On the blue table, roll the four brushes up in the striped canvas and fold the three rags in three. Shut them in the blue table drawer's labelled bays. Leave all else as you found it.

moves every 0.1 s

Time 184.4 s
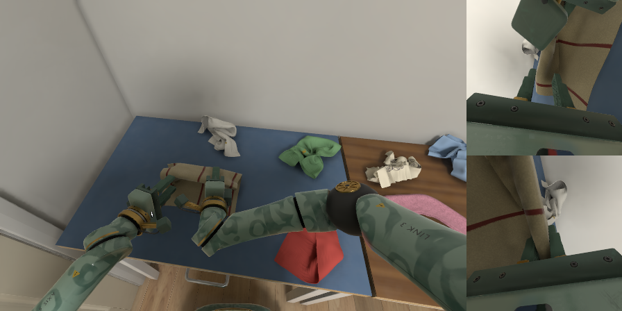C552 R490640342498530595506405530017e555590290 L460633329538530587495595469030e408608216 E500552

hold
hold
hold
hold
hold
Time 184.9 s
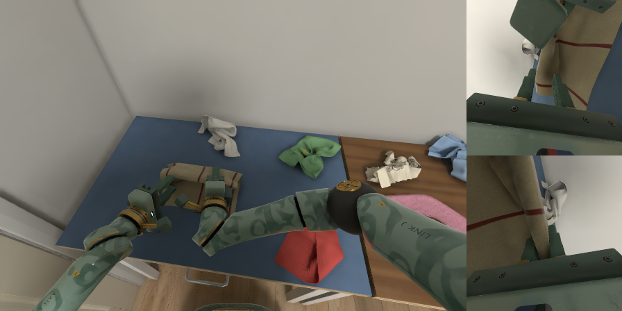C552 R490639342497530595506405530017e555590290 L460633329538530587495595469030e408608216 E500552

hold
L500497500497500501540
L500494499493500502540
L501491498488499502540e497500509
L502488497485499503525e497501514
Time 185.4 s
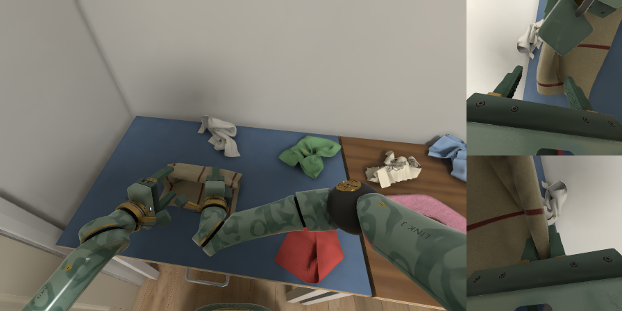C552 R490640342497530595506405530017e555590290 L460630329536542583493590457088e406608218 E500552

L502487497483500503500e496501520
L501487497483500503500
L500488497483500504500
L501489497483500504500
L501491498483500504500
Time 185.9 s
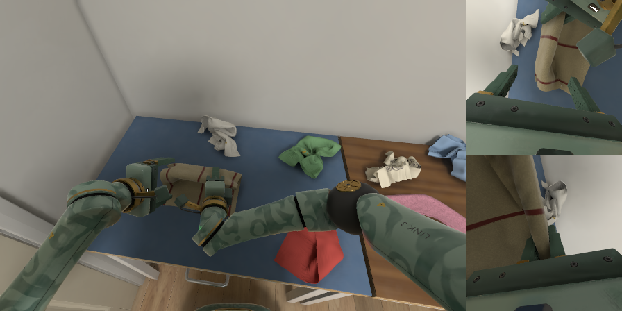C552 R489640342497530595506405530017e555590290 L461624327533568566488572432091e405609231 E500552

L502494500483499503500
L502497503483499503500
L502499505483500503500e510498539
L503501506483500503500e511496539
L504503508483500503500e511493539
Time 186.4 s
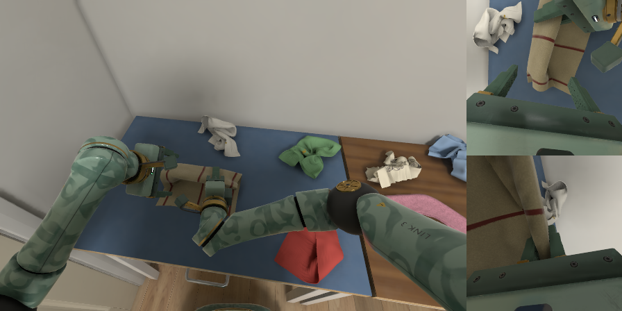C552 R489640342497530595506405530017e555590290 L462624330528586542485547413091e409608251 E500552

L503504508483500503500e510490538
L503503508483500503500e509488536
L504503508483500503500e509487535
L504503508483500503500
L504503508483500503500
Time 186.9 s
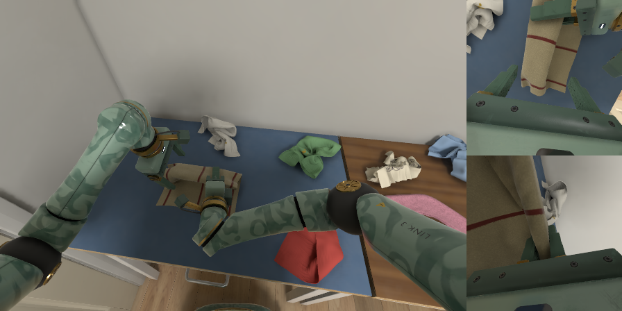C552 R489640342497530595506405530017e555590290 L464626334523597512483516403091e414601270 E500552

L504503508483500502500
L504502508483500502500
L504502508484500503500
L505503508484500503500
L506504508484500502500
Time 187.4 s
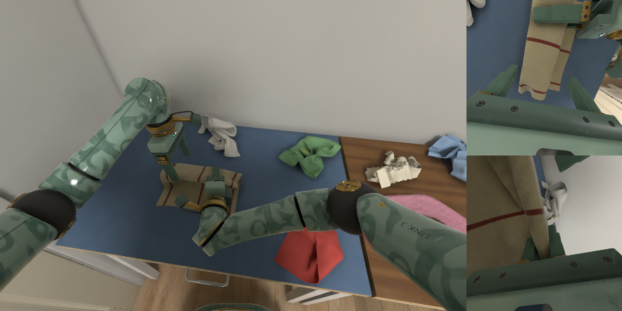C552 R489640342497530595506405530017e555590290 L466628339517597481483484403091e419591287 E500552

L505505506485500502500e516480523
L503507502488500502500e513485516
L502510498493499501500
L502511496
L501508496
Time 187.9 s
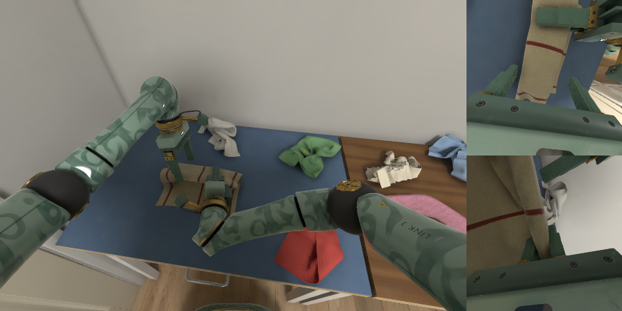C552 R489639342497530595506405530017e555590290 L468633339515593466484469406091e426585293 E500552

hold
hold
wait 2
L500502499
L501504498
L502507497
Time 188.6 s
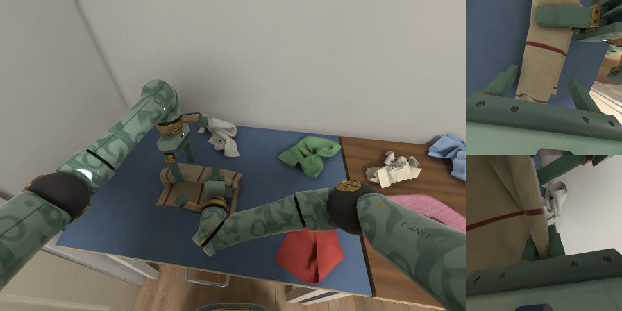C552 R489639342497530595506405530017e555590290 L468634339515593467484469406091e426586292 E500552

L502509497
L502510496
L502510496
L502508497500501500500
L501506498
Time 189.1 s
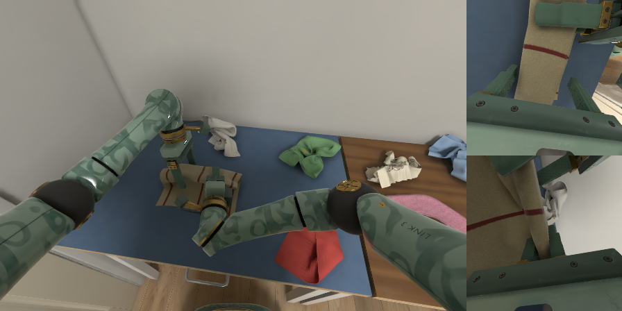C552 R489639342497530595506405530017e555590290 L469639337515593467484469406091e428589291 E500552

hold
hold
hold
L500499500500500500497
hold
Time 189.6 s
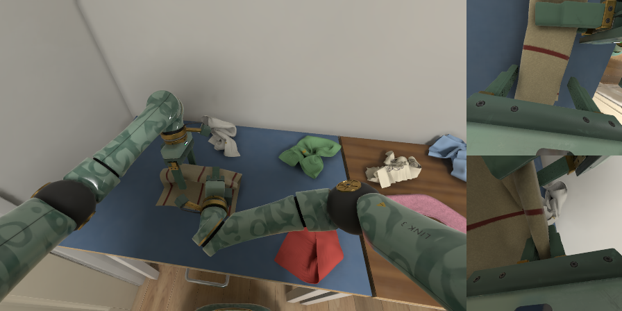C552 R489639342497530595506405530017e555590290 L469640337515593466483469406088e428589291 E500552

L500500499500500500497
L500500499500500500497
L500499499500500500497
L500499500500500500497
L500500500500500500497
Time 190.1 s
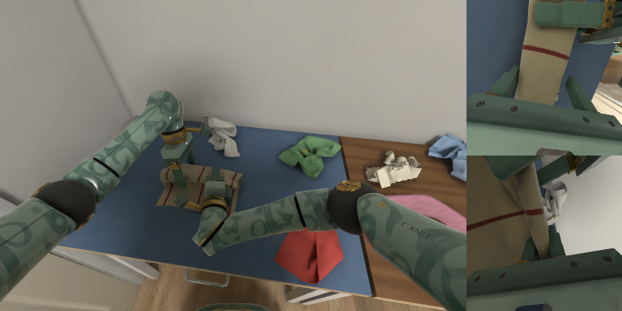C552 R489639342497530595506405530017e555590290 L469640337515593466483469406080e428589291 E500552

L500500500500500500497
L500499499501500500497
L500499499501500500497
L500500499500500500497
L500499500500500500497
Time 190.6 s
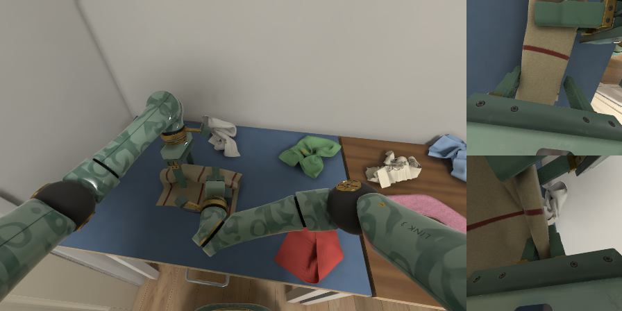C552 R489639342497530595506405530017e555590290 L469640337515593467483469406073e428589290 E500552

L500499500500500500497
L500499500500500500497
L500500499500500500497
L500500499500500500497
R500500500 L500499499500500500497
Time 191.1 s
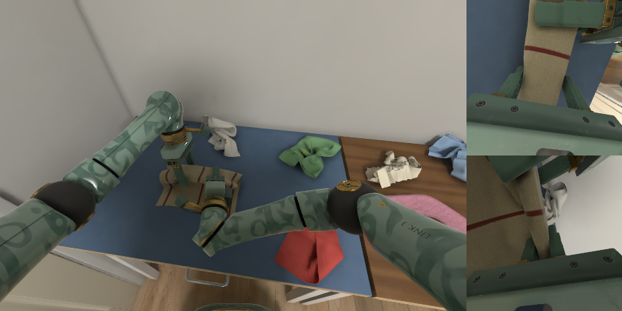C552 R489639341497530595506405530017e555590290 L469640337515593467483469406066e428589290 E500552

L500499500500500500497
R500500500500501500500 L500499500500500500497
L500499499500500500497
hold
L500500499500500500497
hold
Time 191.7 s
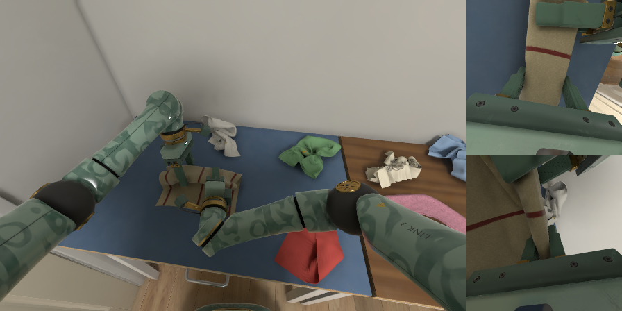C552 R489640341497530595506405530017e555590290 L469640337515593467484469406062e427589290 E500552

hold
L501499499500500500497
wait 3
R500499500500500500515
L500499499
L500499499500501499497
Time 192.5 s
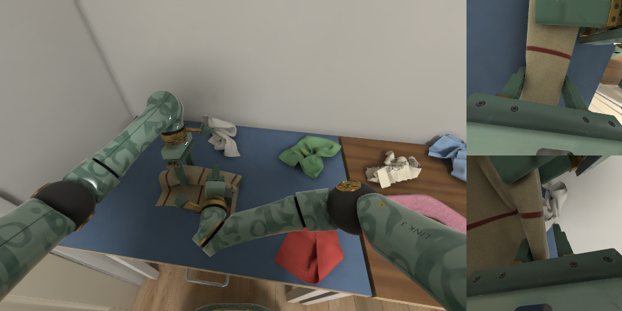C552 R489639342497530595506405530032e555590290 L469640337515593467484469406061e427589290 E500552

hold
L500499500500500500500
hold
hold
hold
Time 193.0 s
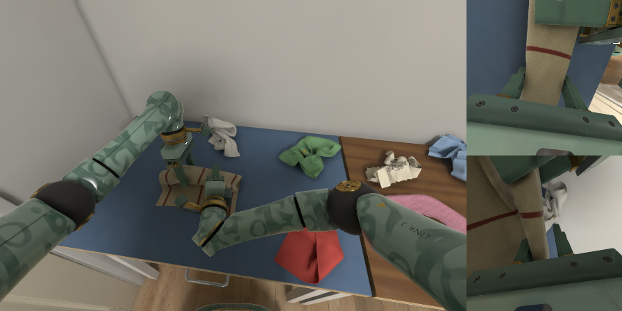C552 R489640342497530595506405530032e555590290 L469640337515593467483469406061e427589290 E500552

hold
R500499496
R501497491
R501495485e503503497
R501494481e503504496
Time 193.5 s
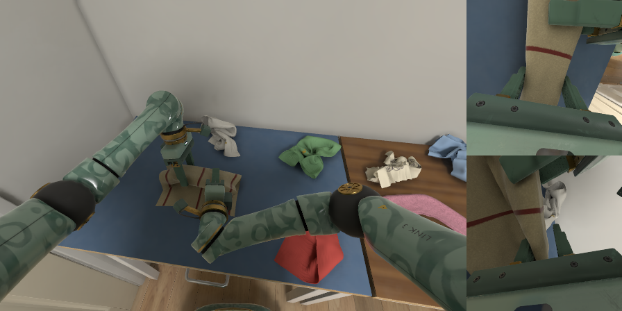C552 R489638337497530595506405530032e556591289 L469640337515593467483469406061e428589290 E500552

R501494480
R501494480
R500493480
R500493480
R501494484
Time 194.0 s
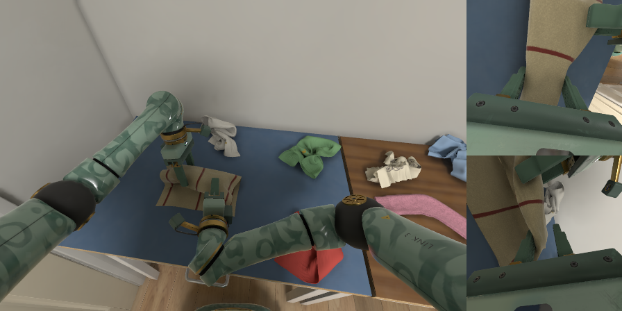C552 R490635327497530595506405530032e559595286 L469640337515593467483469406061e428589290 E500552

R501497489
R500498494
hold
hold
hold
R500500499
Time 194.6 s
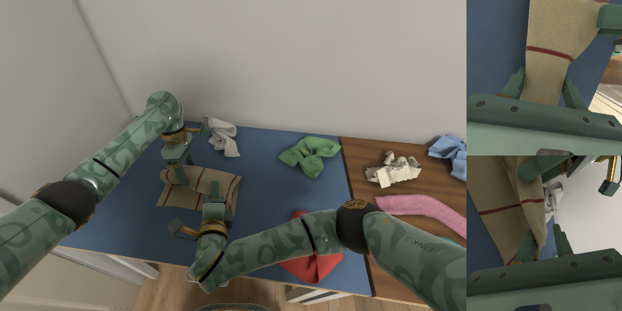C552 R490634324497530595506405530032e559597284 L469640337515593467483469406061e428589290 E500552

R501500496
R503499493
R505499489
R506498485e505504495
R506498483
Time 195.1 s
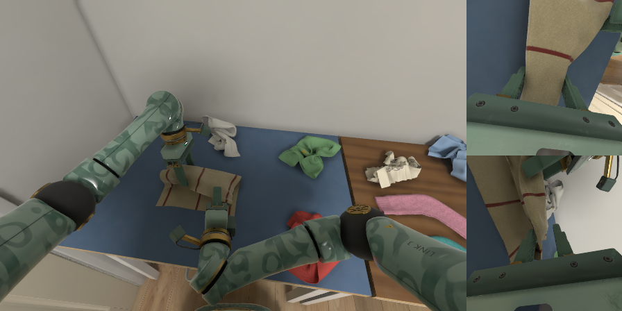C552 R492634320497530595506405530032e561599282 L469640337515593467483469406061e428589290 E500552

R506499485
R505499488
R503499491
R501499495
hold
